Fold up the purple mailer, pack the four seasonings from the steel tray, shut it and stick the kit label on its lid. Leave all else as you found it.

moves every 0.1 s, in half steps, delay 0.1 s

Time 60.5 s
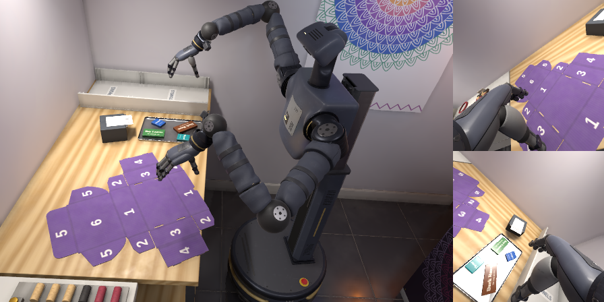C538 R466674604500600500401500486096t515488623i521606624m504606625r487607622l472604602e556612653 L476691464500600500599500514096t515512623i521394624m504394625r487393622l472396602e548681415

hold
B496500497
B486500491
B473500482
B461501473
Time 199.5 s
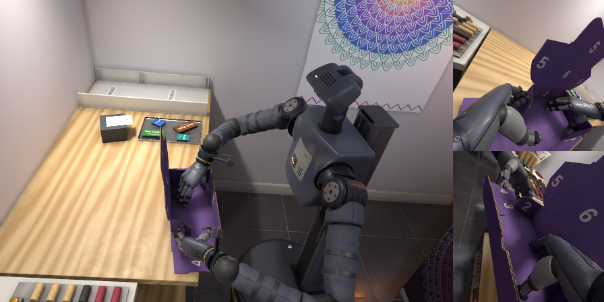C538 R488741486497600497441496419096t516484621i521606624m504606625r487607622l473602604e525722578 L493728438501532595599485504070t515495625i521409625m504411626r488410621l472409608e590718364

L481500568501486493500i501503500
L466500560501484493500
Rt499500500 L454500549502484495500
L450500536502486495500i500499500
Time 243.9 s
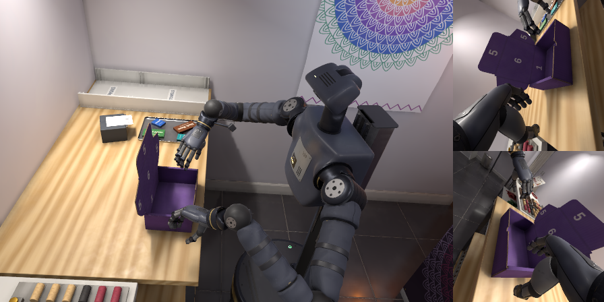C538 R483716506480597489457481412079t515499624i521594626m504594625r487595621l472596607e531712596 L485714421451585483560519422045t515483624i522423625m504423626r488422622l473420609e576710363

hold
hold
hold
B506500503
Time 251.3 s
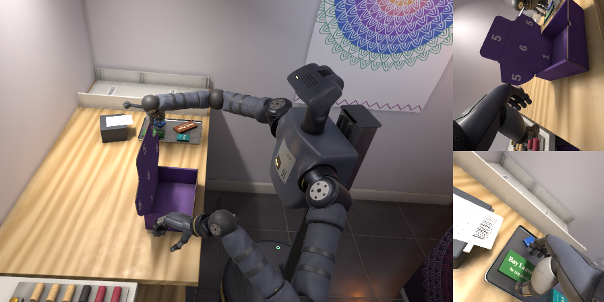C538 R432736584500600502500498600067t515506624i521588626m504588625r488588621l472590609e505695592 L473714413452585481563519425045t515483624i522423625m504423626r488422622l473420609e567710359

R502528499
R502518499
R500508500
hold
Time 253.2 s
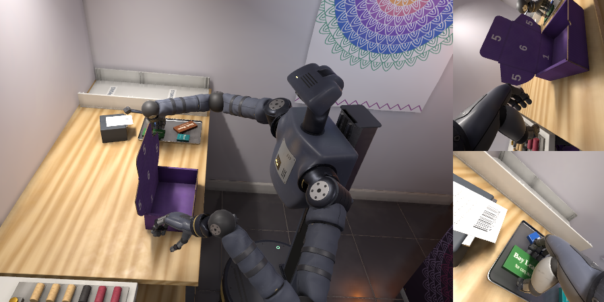C538 R433740584500600502500498600050t515513624i521578625m504578625r487579622l472576610e505697592 L473713413452585481563519425045t515483624i522423625m504423626r488422622l473420609e567710359

R500430500500494500500t500513498m500494499e495462509
R499410498500486500500e499440518
R507412492500478500500e506440523
R517428479500470500500e513456525
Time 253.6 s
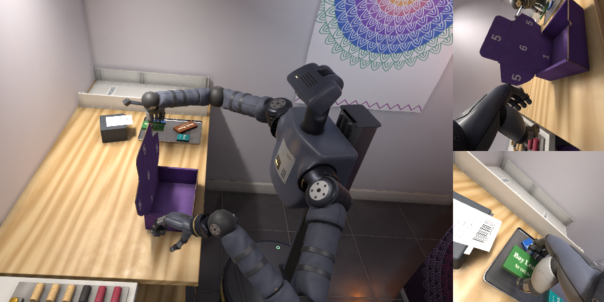C538 R432727583500600502495498600050t516513624i521578625m504578625r487578622l472574610e505689594 L473713413452585481563519425045t515483624i522423625m504423626r488422622l473420609e567710359

R530450460500466500500e521468528
R543472441500464500500e520474524
R553486428499464498500e518480520
R555492422499464498500e513486514
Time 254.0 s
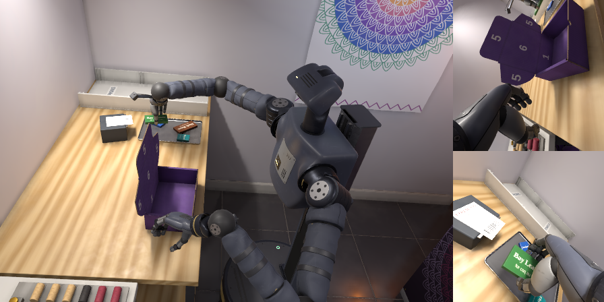C538 R439715575499600502471498596050t516513624i521578625m504578625r487578622l472574610e509682599 L473713413452585481563519425045t515483624i522423625m504423626r488422622l473420609e567710359

R556494421499466498500t499514498m501495499r500498500e509492509
R556494420500466500500e501492502
R556494420500464500500e497492499
R555494418499464498500e489492490
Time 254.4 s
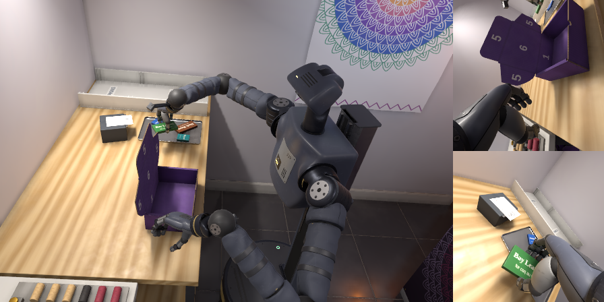C538 R451714558499600502447497584050t515513624i521578625m504578625r487578622l472574610e510679601 L473713413452585481563519425045t515483624i522423625m504423626r488422622l473420609e567710359

R551494415497466499500e483482486
R547496415497466499500e479468479 Le498504501
R542494415499464498500e477454473
R541494411499464498500e472450467
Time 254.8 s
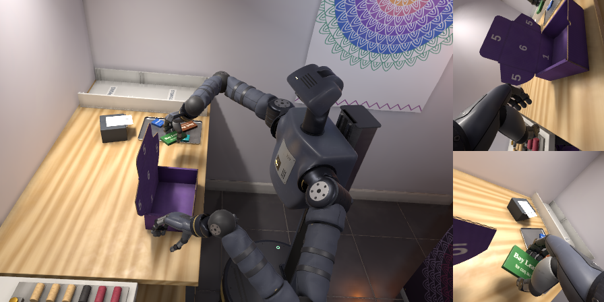C538 R463712537498600501424498565050t515513624i521578625m504578625r487578622l472574610e506672596 L473713413452585481563519425045t515483624i522423625m504423626r488422622l473420609e567710359

R537498408499464498500e469444457
R529500410500464500500e468452449
R520504409500466500500e465472443
R509508405499466498500
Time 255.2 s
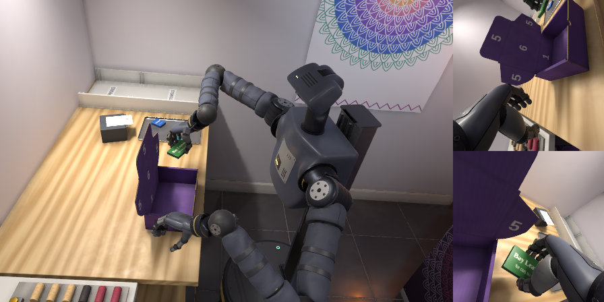C538 R470712520498600501410498544050t515513624i521578625m504578625r487578622l472574610e500664588 L473714413452585481563519425045t515483624i522423625m504423626r488422622l473420609e567710359

R502512404497464499500
R500512403498464501500
R499510406498466501500
R499510410500468500500e475502441
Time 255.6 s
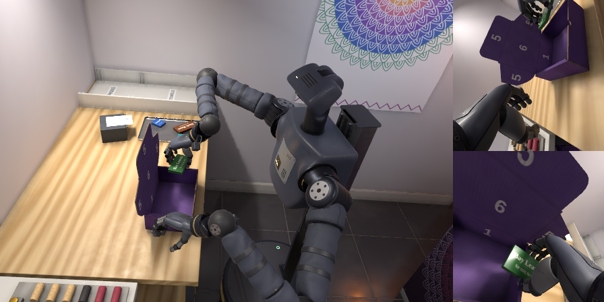C538 R472715496498600501401498516050t515513624i521578625m504578625r487578622l472574610e491663571 L473713413452585481563519425045t515483624i522423625m504423626r488422622l473420609e567710359

R499508435500476500500e484498457
R499504470498488501500
hold
hold
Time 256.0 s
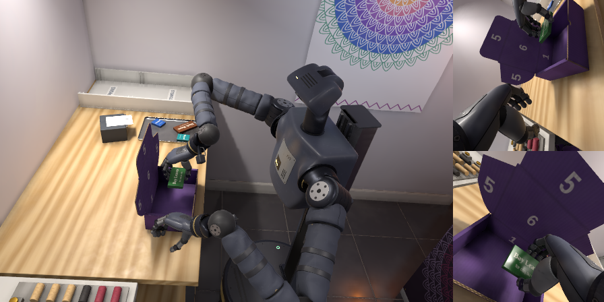C538 R471716484499600501400498501050t515513624i521578625m504578625r487578622l472574610e489663565 L473714413452585481563519425045t515483624i522423625m504423626r488422622l473420609e567710359

Rt499514499i500493500r501497499
hold
R498504501
R494530501
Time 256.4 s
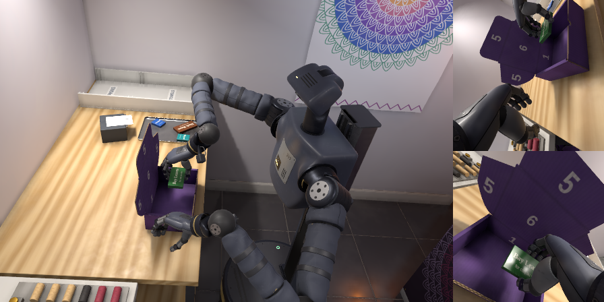C538 R471716485498600500400498501050t515513624i521577626m504578625r488578621l472574610e489664565 L473713413452585481563519425045t515483624i522423625m504423626r488422622l473420609e567710359

R491560500
R493578499
R497582499e495540494
R501570502e498534495
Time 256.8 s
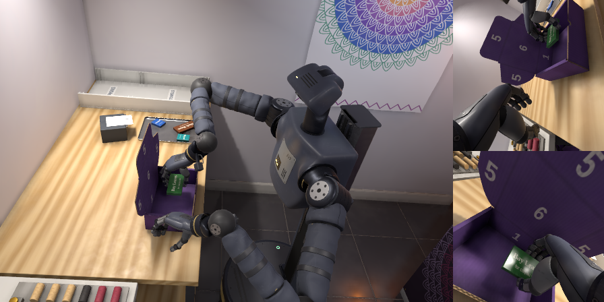C538 R470730485498600500400498501050t515513624i521577626m504578625r488578621l472574610e488672564 L473713413452585481563519425045t515483624i522423625m504423626r488422622l473420609e567710359

R501552502e498528495
R501534502e500516500
R500520500
Rt501514498m499496499r500498500
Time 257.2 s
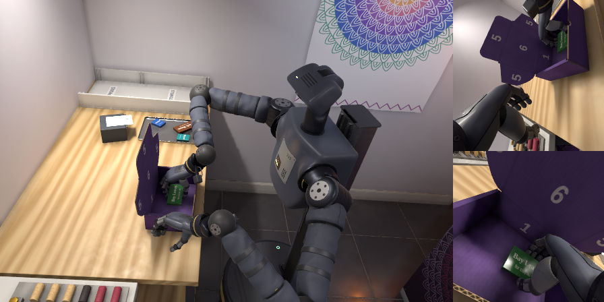C538 R470740485498600500400498501050t515513624i521577626m504578625r488578621l472574610e487676564 L473713413452585481563519425045t515483624i522423625m504423626r488422622l473420609e567710359

hold
hold
Rt500511499i500495499m500497499r500498500
Rt500504500i500498500m500499500r500499500
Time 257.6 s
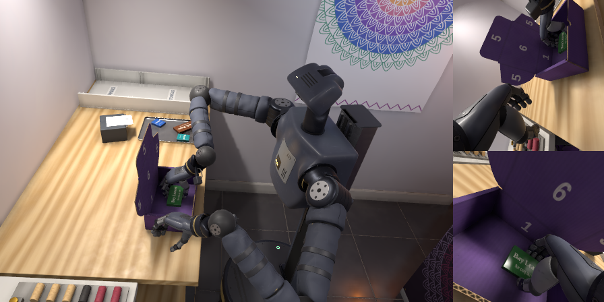C538 R470740485498600500400498501050t515513624i521578626m503578625r488578622l472574610e487676564 L473713413452585481563519425045t515483624i522423625m504423626r488422622l473420609e567710359

Rt500499500i500501500m500501500r500501500l500501500
Rt500498500i500502500m500502500r500502500l500503500
Rt500497500i500503500m500503500r500504500l500504500
Rt500496500i500504500m500504500r500505500l500505500
Rt500495500i500507500m500506500r500506500l501509500
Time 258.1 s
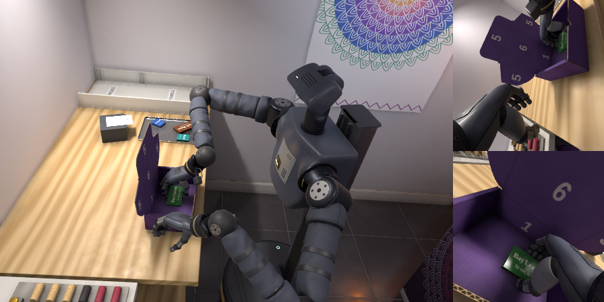C538 R470740485498600500400498501057t515509624i521581626m503581625r488582622l472578610e487676564 L473713413452585481563519425045t515483624i522423625m504423626r488422622l473420609e567710359

Ri500505500
Rt500499500
Rt500501500l500503500
R500494500t500502500m501500500
R500460500l500502500
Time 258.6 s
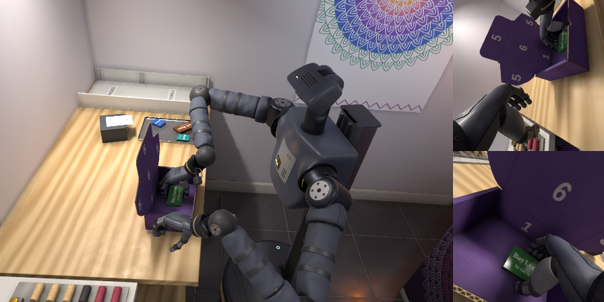C538 R470740485498600500400498501065t515506624i521586626m503586625r488586622l473587610e487676564 L473713413452585481563519425045t515483624i522423625m504423626r488422622l473420609e567710359

R501422502
R501404506
R502408514500502500500l500501500e510446517
R501426541500508500500
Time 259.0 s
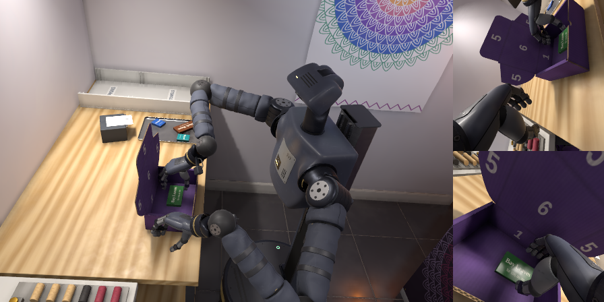C538 R470724486498600500400498502063t515508624i521586626m504586625r488586622l473589609e489666566 L473713413452585481563519425045t515483624i522423625m504423626r488422622l473420609e567710359

R501448570500514500500l499502499
R501470588502516499500
R499482595502518499500
R502488596500518500500e547500578
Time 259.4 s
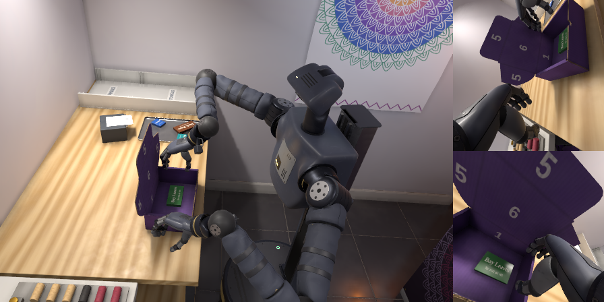C538 R470714501498600500401498512063t515508624i521586626m504586625r488586622l473587610e496664581 L473713413452585481563519425045t515483624i522423625m504423626r488422622l473420609e567710359

R502490596500518500500e553500577
R499494595500518500500e557508575
R499498595502520499500e558508570
R499502595502520499500
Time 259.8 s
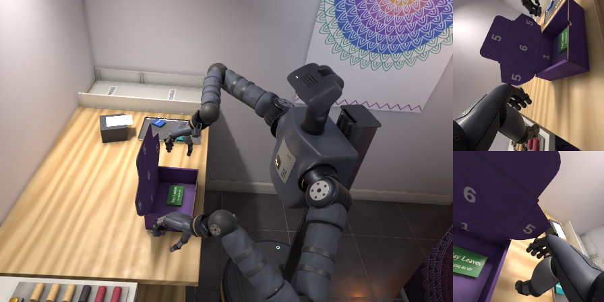C538 R470712520498600500403498524063t515508624i521586626m504586625r488586622l473587610e505664594 L473713413452585481563519425045t515483624i522423625m504423626r488422622l473420609e567710359

R498504596500518500500
R498506596500518500500
R498506596502518499500
R498506596502518499500
